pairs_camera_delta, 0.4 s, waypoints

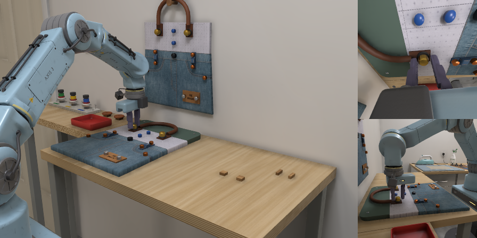R -148 13 1259, 1 96 27, -53 23 -81, 26. Camera 393, -1 -96 -27

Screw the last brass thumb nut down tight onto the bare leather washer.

position x=-10 y=+0 z=+1 rotation rx=-0.3 ry=-49.7 rz=-13.7
